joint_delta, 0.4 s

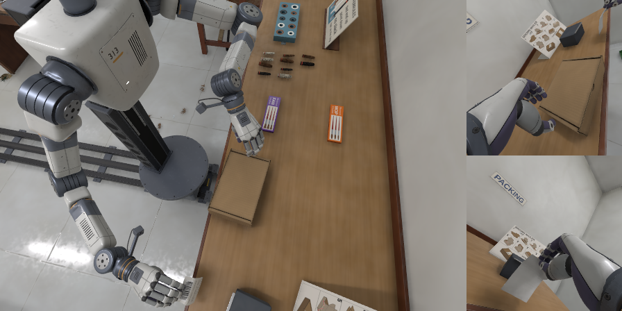R joints -19 22 33 97 134 -27 -103, 487 -509 920, 88 -1 -47, 47 -1 88, 0, tips 16 46 121, 21 56 125, 4 56 126, -12 52 120, -27 52 109. L joints 66 28 -80 114 35 -67 52, 504 -40 952, 11 -8 -99, -79 59 -14, 51, tips 15 -14 124, 21 -80 125, 4 -81 125, -12 -80 122, -27 -83 109. Torso joints 726. Base. Camera 629 -393 1676, -18 38 -90, 93 38 -3

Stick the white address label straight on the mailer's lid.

R460511407649462652540500t501512495i499488495m500494497r500500500l500500500 L505513496474536569433485t500487499i500507500m500504500r500506500l500506500 B500500500
